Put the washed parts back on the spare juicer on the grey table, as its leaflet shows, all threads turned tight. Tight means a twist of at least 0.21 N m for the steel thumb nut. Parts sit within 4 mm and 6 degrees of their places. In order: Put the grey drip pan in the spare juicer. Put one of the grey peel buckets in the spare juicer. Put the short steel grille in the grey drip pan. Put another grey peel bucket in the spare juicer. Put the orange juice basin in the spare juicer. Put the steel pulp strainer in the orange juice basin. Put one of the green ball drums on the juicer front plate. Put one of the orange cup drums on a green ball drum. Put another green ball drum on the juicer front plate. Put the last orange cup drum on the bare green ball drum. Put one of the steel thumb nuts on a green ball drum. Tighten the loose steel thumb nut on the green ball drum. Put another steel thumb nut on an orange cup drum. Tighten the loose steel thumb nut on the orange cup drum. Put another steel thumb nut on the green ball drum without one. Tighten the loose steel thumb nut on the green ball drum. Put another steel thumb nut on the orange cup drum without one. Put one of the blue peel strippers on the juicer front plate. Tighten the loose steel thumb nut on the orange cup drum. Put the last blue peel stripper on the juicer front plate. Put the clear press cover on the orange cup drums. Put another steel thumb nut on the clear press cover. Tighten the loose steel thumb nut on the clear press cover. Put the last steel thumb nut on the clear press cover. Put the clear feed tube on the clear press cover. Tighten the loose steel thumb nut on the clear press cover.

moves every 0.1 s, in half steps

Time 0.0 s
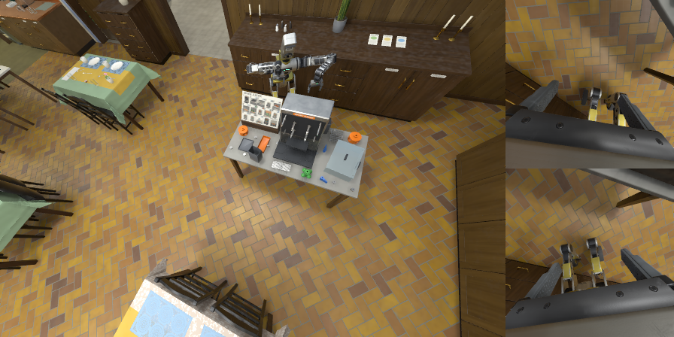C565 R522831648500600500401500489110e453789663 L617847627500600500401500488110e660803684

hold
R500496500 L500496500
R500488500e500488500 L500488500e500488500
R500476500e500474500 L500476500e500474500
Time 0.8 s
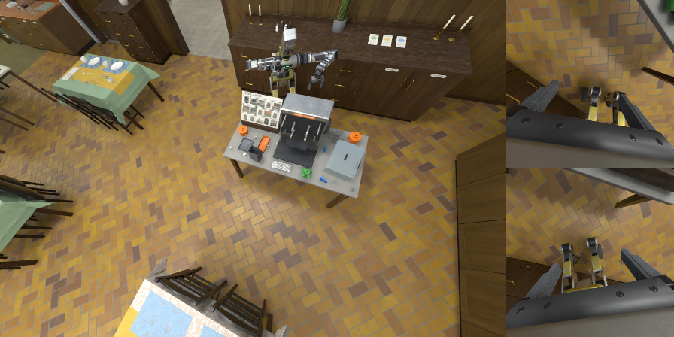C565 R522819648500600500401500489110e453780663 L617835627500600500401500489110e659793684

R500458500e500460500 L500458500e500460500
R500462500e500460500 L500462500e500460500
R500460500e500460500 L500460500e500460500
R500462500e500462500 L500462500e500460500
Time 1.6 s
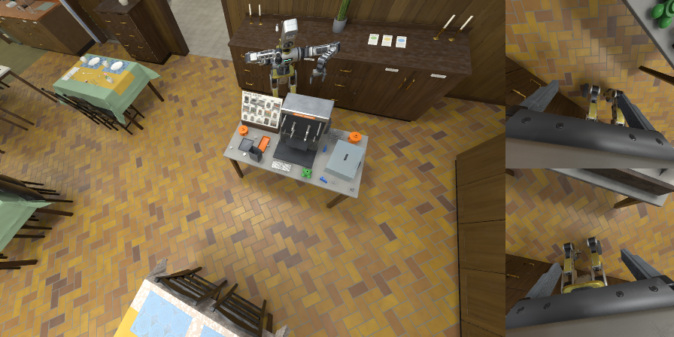C565 R522801648500600500401500489110e453762663 L617817627500600500401500489110e659775684

R500460500e500460500 L500460500e500460500
R500460500e500460500 L500460500e500460500
R500460500e500460500 L500460500e500460500
R500462500e500462500 L500462500e500460500
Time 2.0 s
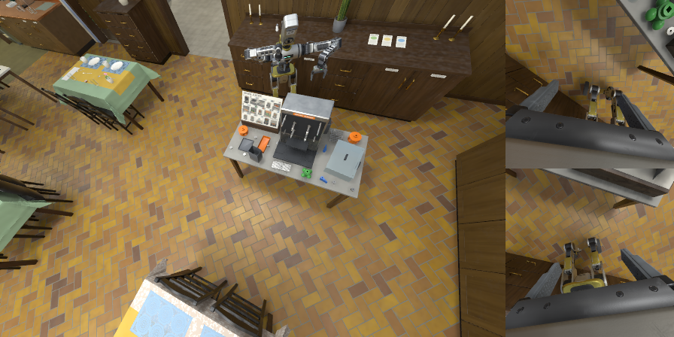C565 R522792648500600500401500489110e453753663 L617808627500600500401500488110e659766684

R500462500e500462500 L500462500e500462500
R500468500e499464498 L500468500e502464499
R500478500e497468497 L500478500e503470500
L500490500
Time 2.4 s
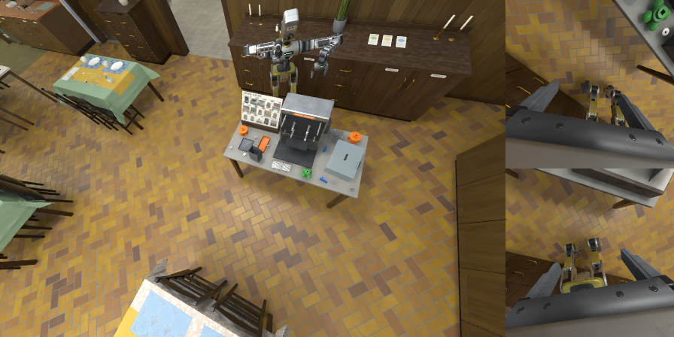C565 R522786648500600500401500489110e453745663 L617802627500600500401500489110e660758684

R500498500
hold
L500498500
hold
R500500500500500500460 L500500500500500500460
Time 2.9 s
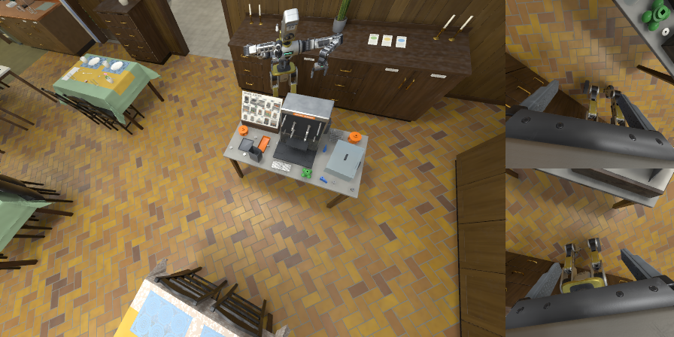C565 R522787648500600500401500489110e453745663 L617802627500600500401500489110e660758684

R511514504506510492460 L499502498494506502460
R525530510517524483460 L496506498485514507460
R544548520531542471470 L492512497474524512470
R564558529543560461500e475544490 L488516495462534514500
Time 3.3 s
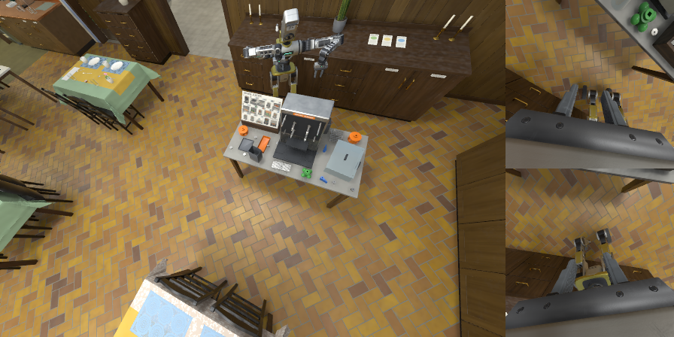C565 R528793650514598512401513508040e451749661 L616804626494599489400494499040e663761688

R574548531551570459500e472544492 L485516495455538512500
R574526528557574459500e470546496 L485516497451540510500
R574504521560576462500e473542499 L485516497450538509500
R570486511565574465500e476538502 L486514496453536506500
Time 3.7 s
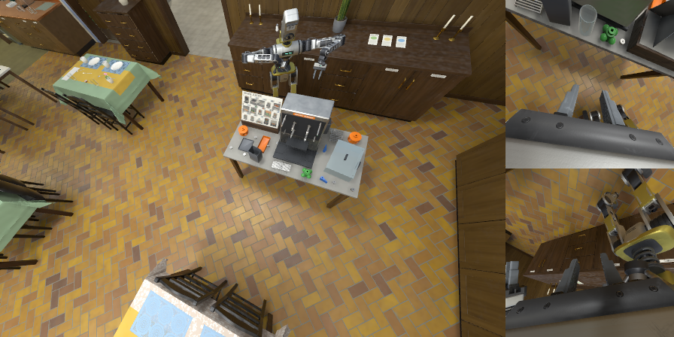C565 R544799656553579531428523565040e445759660 L613807625479588458405492531040e672770701

R562470499569574467500e480530507 L489510496460528503500
R556460486572572470500e479522510 L493508498472518501500
R547452472573570472500e481522508 L494504500484510500500
R539448459576570472500e482518510
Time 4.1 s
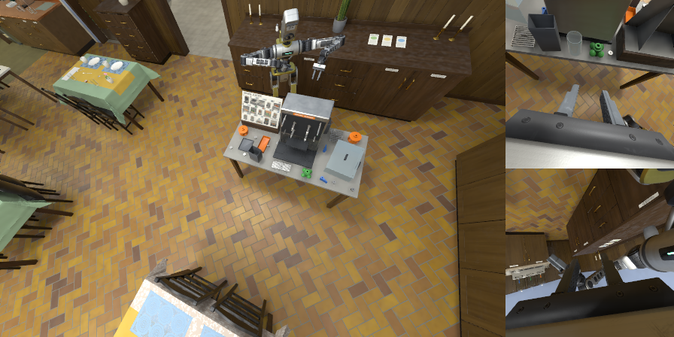C565 R557791654584547526476489597040e441764661 L611809625470577443412500547040e675776709

R528448447579568472500
R518450438580564473500
R505454429580562473500
R495458420582562472500
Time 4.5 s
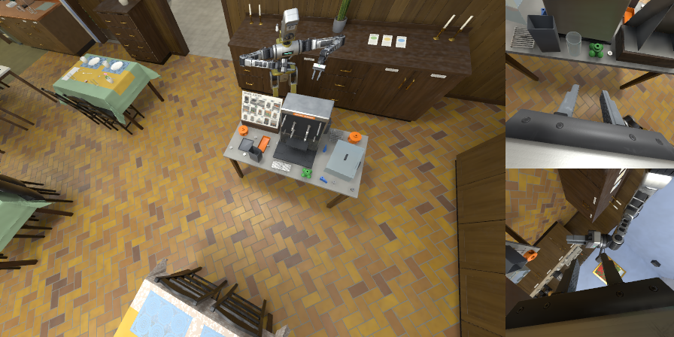C565 R561781640598520499514434574040e438766664 L611809625470577443412500547040e675776709

R484464416582562469500
R474474417580560468500
R462484416580558468500
R452494417582560467500
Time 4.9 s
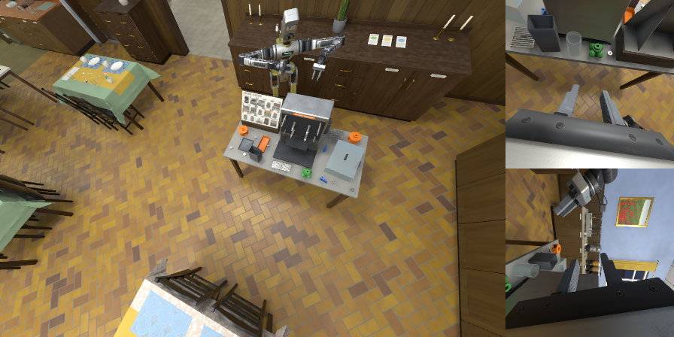C565 R555775622592509462514402512040e436764666 L611809625470577443412500547040e675776709

R445502423579560463500
R439510432577560460500
R431520441577562460500
R424530455577562463500
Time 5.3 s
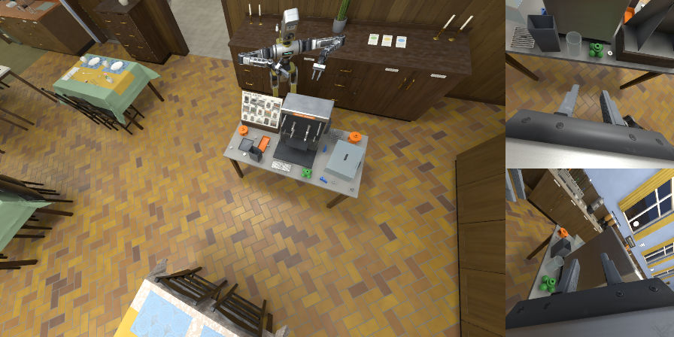C565 R541777606570518431477414455040e435764669 L611809625470577443412500547040e675776709

R422534467572564462500
R419538477570568461500
R420544495570570461500
R418544515569570464500e498486513
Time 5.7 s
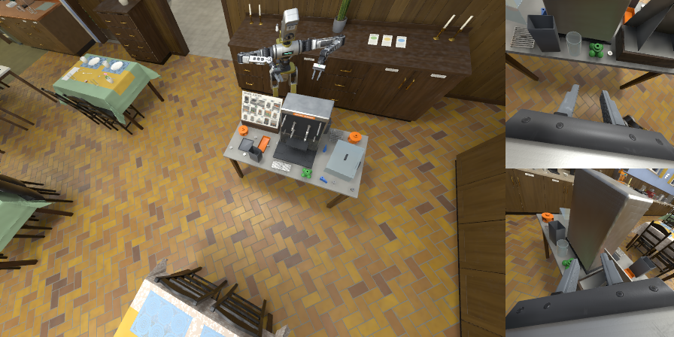C565 R524786602540544419429459443040e434764670 L611809625470577443412500547040e675776709

R420544532565572468500e499480514
R423542542560572472500
R438534538548560480500
R457522527532546488500
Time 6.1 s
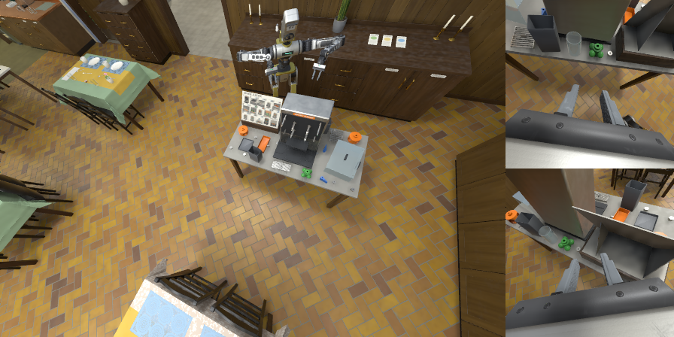C565 R507795610513572432403496477040e433762673 L611809625470577443412500547040e675776709

R478512514516526494500
R493504504
hold
R500500500
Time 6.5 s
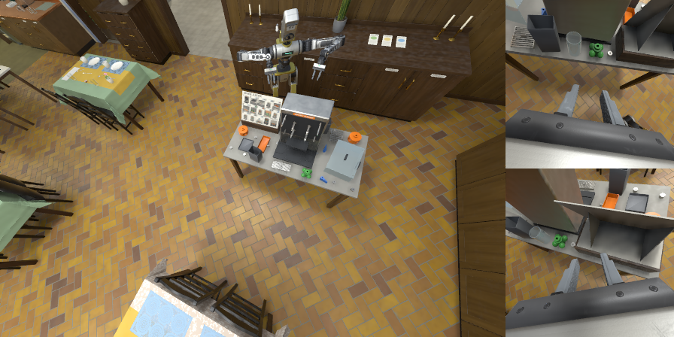C565 R504797612508576436401500488040e433761673 L611809625470577443412500547040e675776709

hold
B501500505
B505500516
B509500530
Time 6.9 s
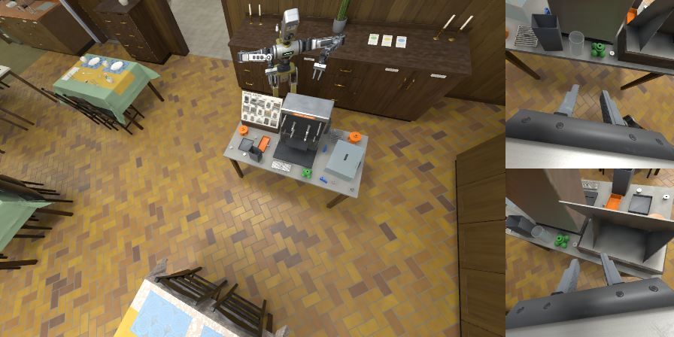C565 R508796609510576436401500485040e434761670 L614809626472577442410500544040e676776711

R503500497 L503500500 B512501542
L503500500 B515501553
R503500500 B517501562
B519501568
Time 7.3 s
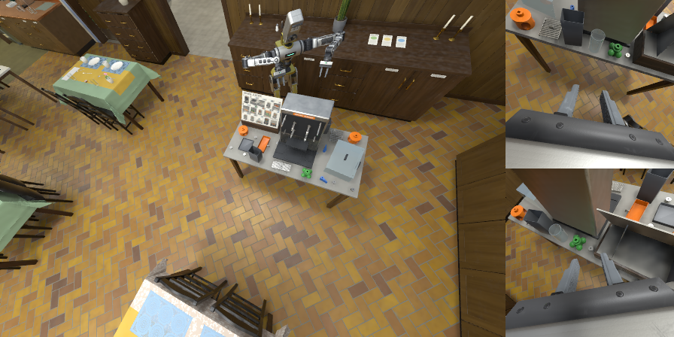C565 R531797598521576439405500468040e447761647 L633809632482577438404500528040e678776725

R502500499 B520501572
L501500502 B521501574
B521501573
B520502569
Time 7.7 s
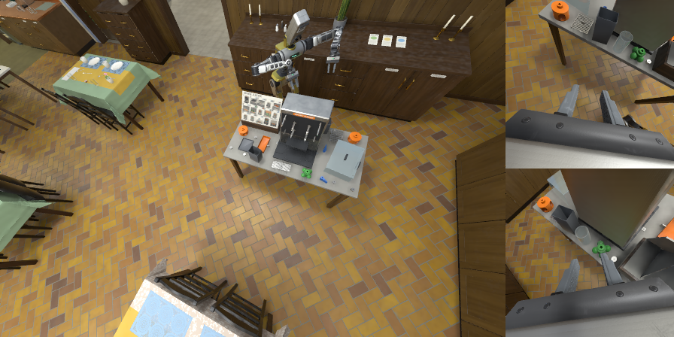C565 R563796589534576445415500448040e470761618 L654809645496577436400500506040e678776746

B518502563
B515501555
B512500545
R497500500 B509500534
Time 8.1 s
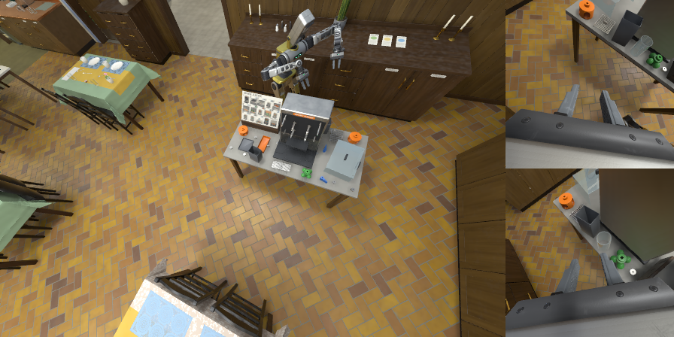C565 R587796587542576451424500435040e492761599 L668809657507577436401500490040e675776762

R497500500 L499500498 B506500521
hold
R497500500 L499500498
hold
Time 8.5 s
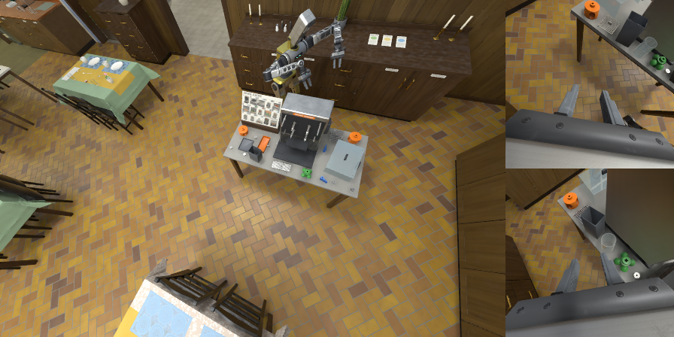C565 R590796587543576452426500433040e496761596 L669809659508577436401500488040e674776765

hold
R500500500
hold
hold
hold
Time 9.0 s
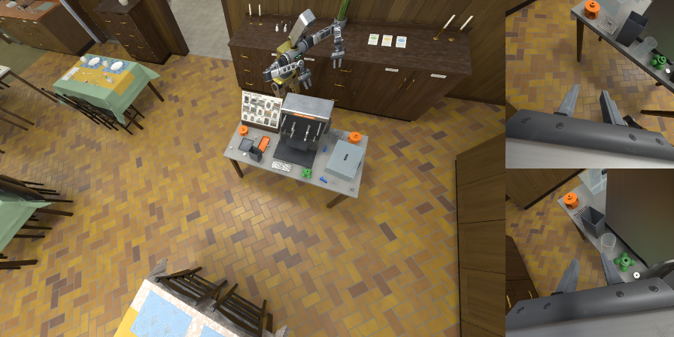C565 R590796587543576452426500433040e496761596 L669809659508577436401500488040e674776765

L497500500500510500500
L497500500503522500500
L496500501503536500500
L492500499501548502500
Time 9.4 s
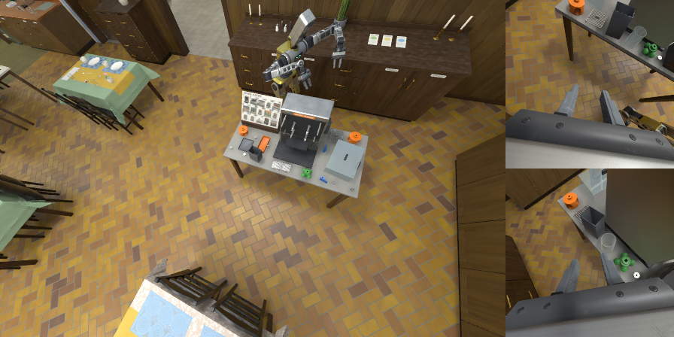C565 R590796587543576452426500433040e496761596 L668809659495578437400500508040e674777765

L490498501500554500500
L491498502497554500500
L493498501497542500500
L496500501497528500500
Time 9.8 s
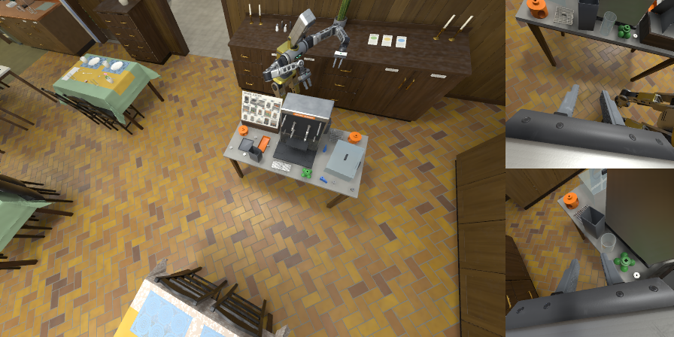C565 R590796587543576452426500433040e496761596 L667809659473577442409500542040e675778762

L497500500498514501500
hold
L500500500
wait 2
B500500497
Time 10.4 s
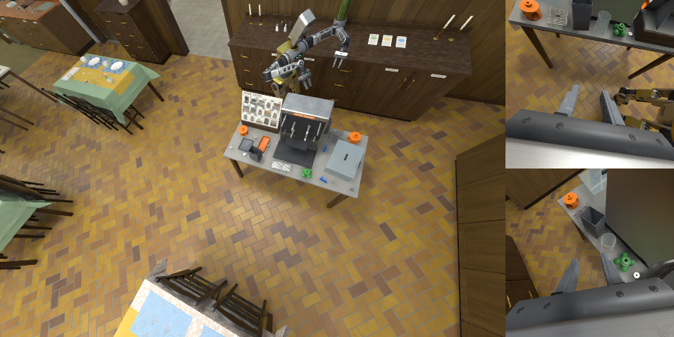C565 R590796587543576452426500433040e496761596 L666809659471576443411500545040e675778762

B499500492
B498500487
B497500482
B497500476
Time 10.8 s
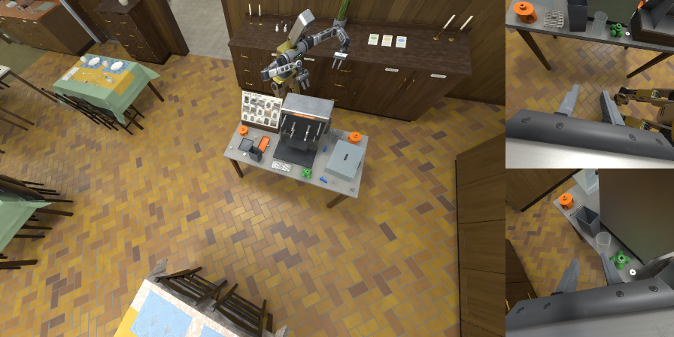C565 R583796586541576450423500437040e492761599 L663809655468576444413500549040e677778758

B497500471
R499500498 L499500498 B496500466
L499500498500502500500 B495500461
B495500456
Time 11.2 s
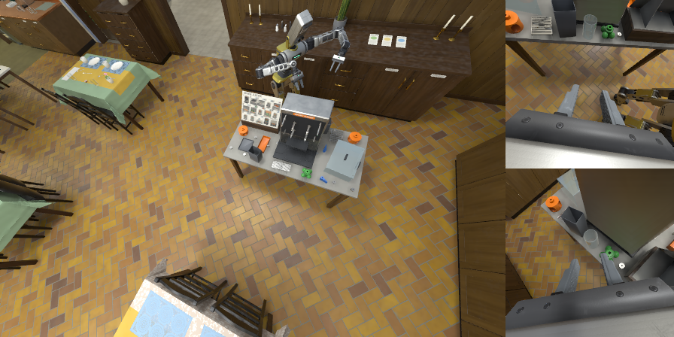C565 R568796585535576446416500446040e479761608 L656809645462576448420500559040e680778746

R498500501 B494501452
B493501447
B493500443
B493500439
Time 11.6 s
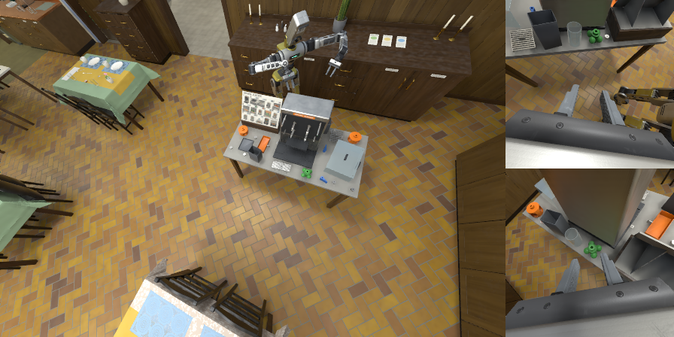C565 R546796587526576441408500460040e463761624 L642809631453576455431500572040e683778728

B492500436
R500500500 L500500500 B492501432
B492501429
B491501426
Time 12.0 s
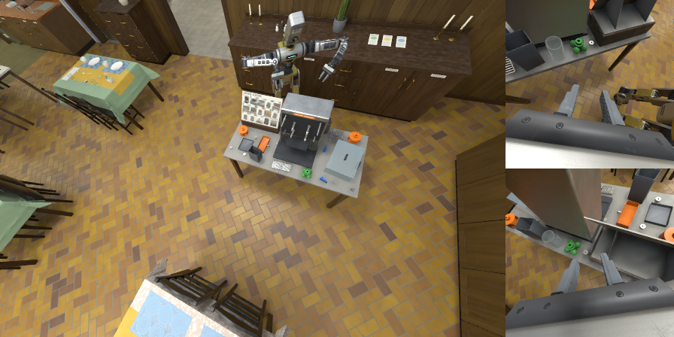C565 R519796595512576436402500481040e445761648 L622809618445576466447500585040e682778704

B491500424
R498500501 B490500422
L499500498 B490501420
B490501418
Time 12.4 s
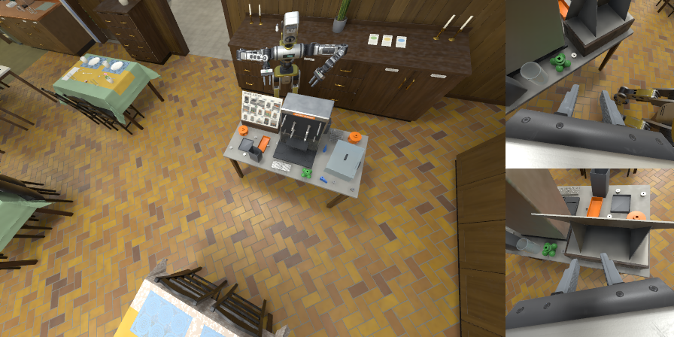C565 R490797611497576435400500505040e431762680 L595809608439577481470500595040e675778677

B490501417
B490501416
B490501415
B490501415
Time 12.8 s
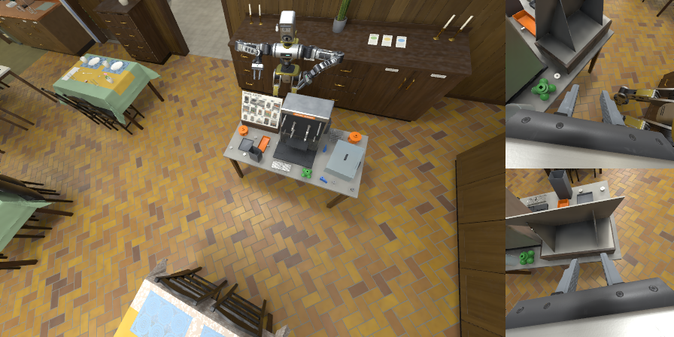C565 R465797635480576438405500531040e426762716 L566809605436577497495500600040e661778651

B490501416
B490500416
B490500417
B490501418
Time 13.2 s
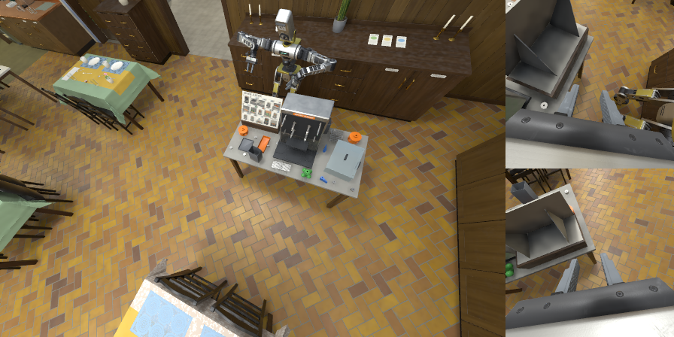C565 R447797665465576446416500554040e430762753 L536809609437577514521500598040e640778630

B490501420
B490501422
B491501424
B491501426
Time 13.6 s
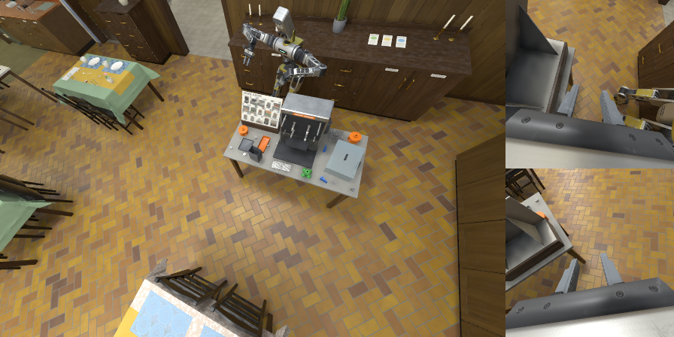C565 R438797695453576455431500573040e443762786 L511809620442577528544500590040e617778615

B492500429
B492500433
B492500437
L502500499 B492500440
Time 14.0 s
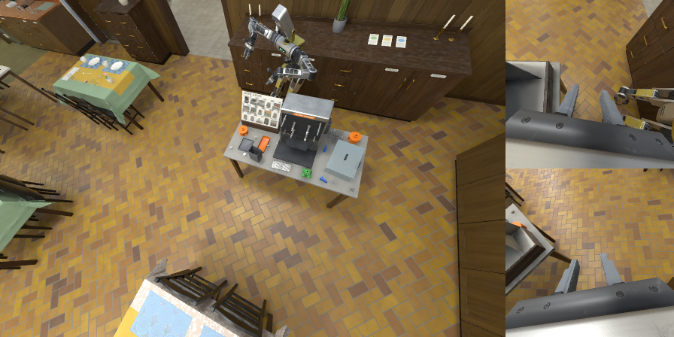C565 R435797723445576466447500585040e459762811 L493809634449577540561500579040e594778608

B493501443
B494501448
L502500499 B495500453
B495500457
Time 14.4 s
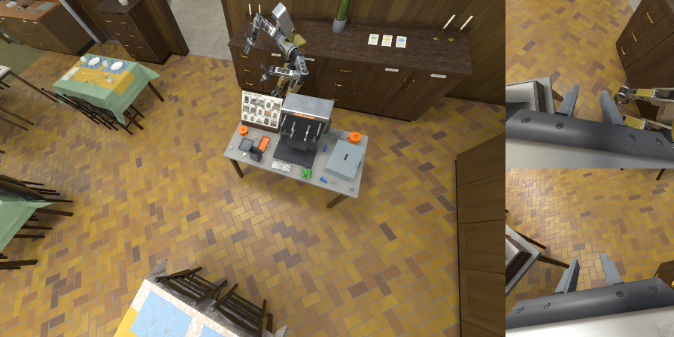C565 R438797743440576475461500592040e475762827 L480809647456576547573500569040e576778605

R499500498 B495500461
B496500466
B497500472
B497500477
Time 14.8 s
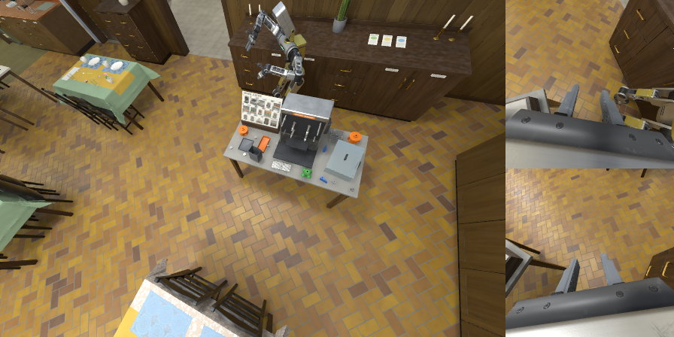C565 R440797756438576481471500596040e487761836 L474809656461577551579500561040e564778605

B497500482
R502500499 L502500499 B498500488
B499500493
B501500497
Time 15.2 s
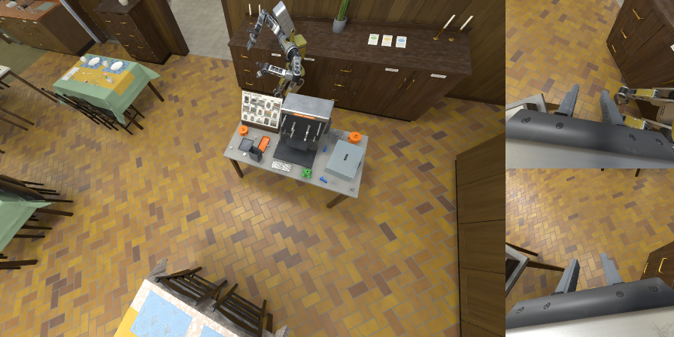C565 R442797760438576483474500597040e492761839 L472809659462576552581500559040e560778605

B505500499
B511500499
B517500497
B523500495
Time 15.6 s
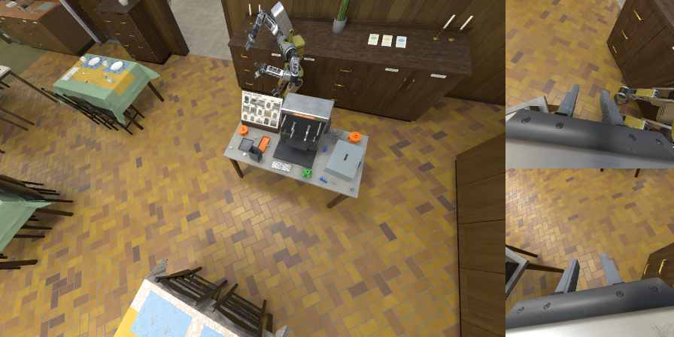C565 R437796759437576484474500597040e489761839 L466809658463576553581500558040e555778604

B529500494
B534500493
B539500491
B545499490
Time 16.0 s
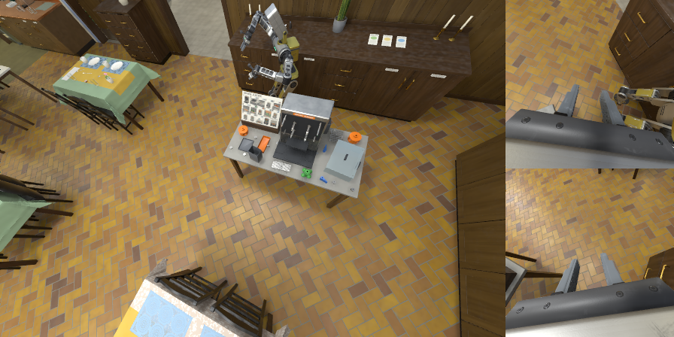C565 R422796759437576485477500597040e477761837 L449809657464576553583500556040e538778601

B550499490
B554500489
B557500488
B561499487
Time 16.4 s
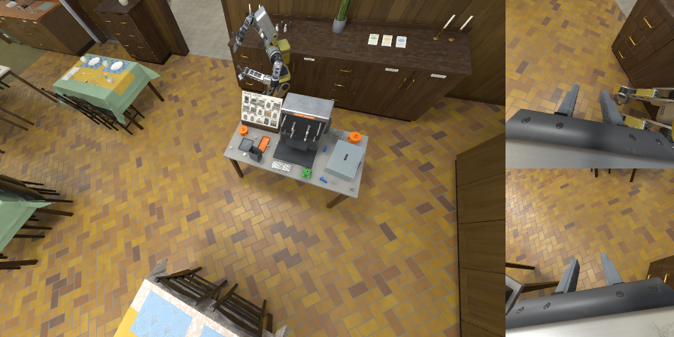C565 R399796758437576487480500598040e457761834 L423809655466576555585500553040e510778596

B564499487
B567499486
B569499485
B570499485
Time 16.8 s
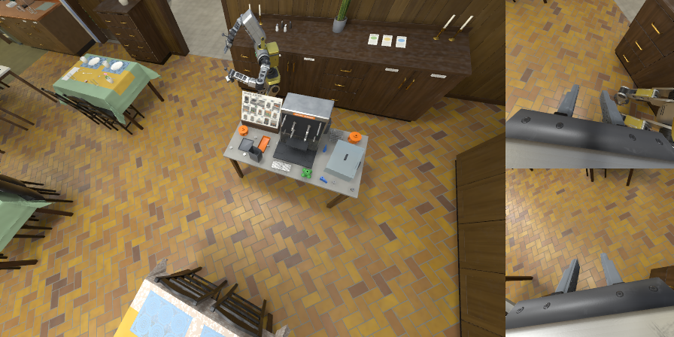C565 R371796758436576490485500599040e433761832 L390809654468576556587500549040e475778591

B571499485
B572499485
B572499485
L500500500 B572499485
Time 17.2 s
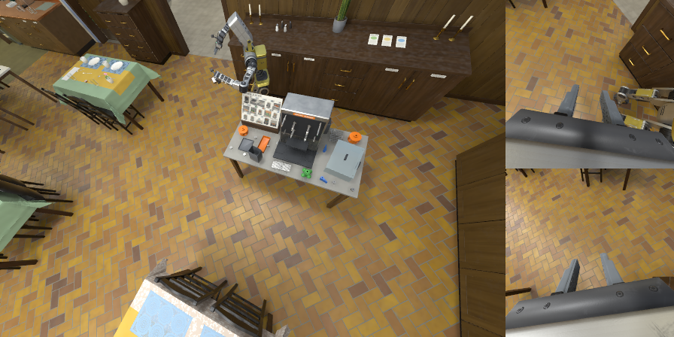C565 R341797759436576493489500599040e407761830 L355809655471576558589500545040e438778588

B571499485
B569499486
B566499486
B564499487
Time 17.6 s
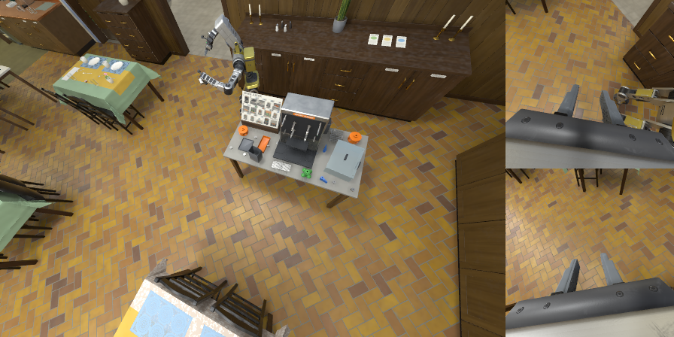C565 R313797762435576496494500600040e381761830 L322809657474576559591500541040e402778587

B561500487
B558500488
B554499489
B549499490
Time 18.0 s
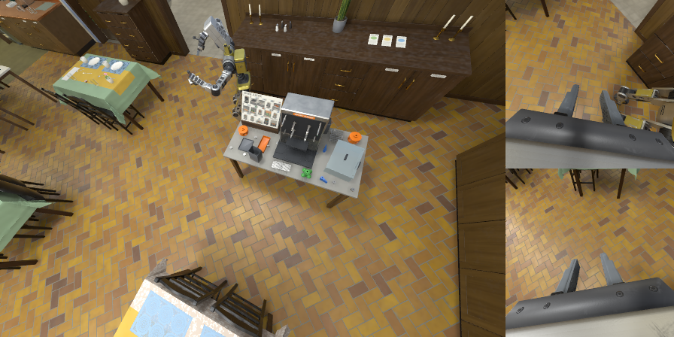C565 R290797765435576498497500600040e360761830 L295809660476576560593500538040e371778587

B544500490
B540500491
B535500493
B529500494
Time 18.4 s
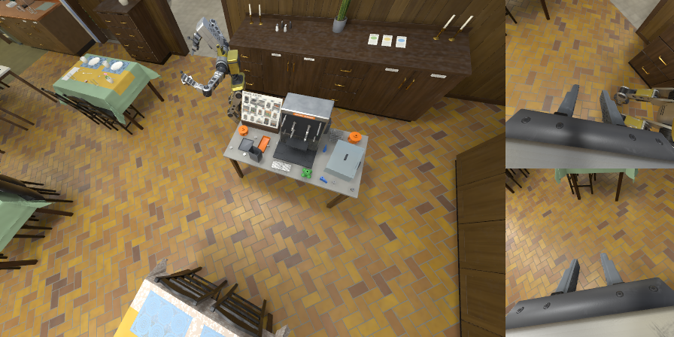C565 R274797768435576500500500600040e345761831 L277809662477577560593500536040e350778588

B523500495
B517500497
B511500498
hold
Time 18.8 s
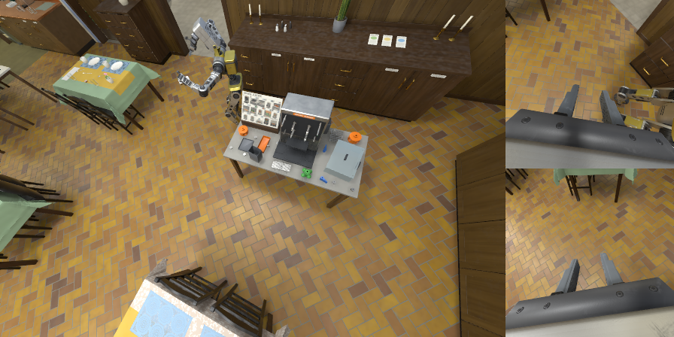C565 R268797769435576500501500600040e338761832 L270809663478577561594500535040e340778588

B502500501
B505500506
B510500511
B515500516
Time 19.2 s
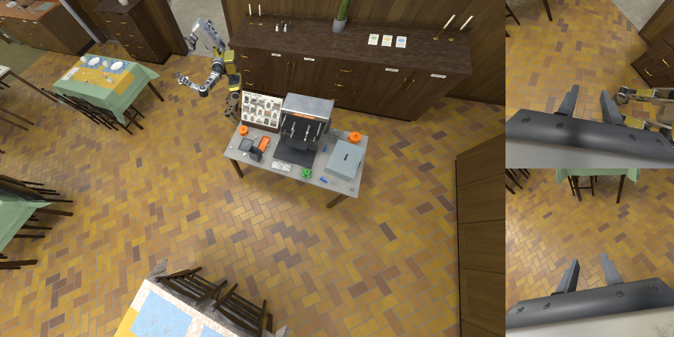C565 R264797766435576499498500600040e334761831 L268809661476576560593500537040e340778587

B520500520
R499500498 B524500525
L499500498500498500500 B527501530
B531501535
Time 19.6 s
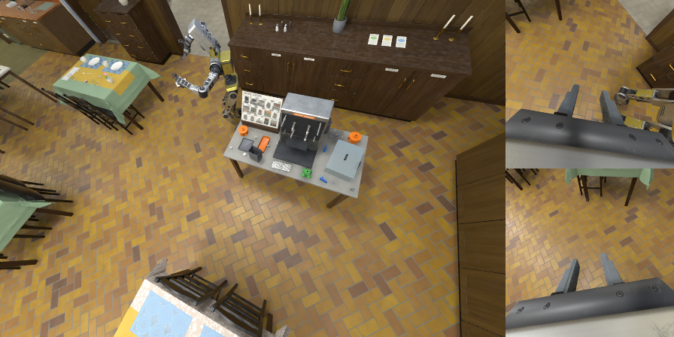C565 R249797756436576494490500600040e315761827 L262809651471576557589500545040e340778584

B535501539
B539501543
B543502547
R499500498 B547503551
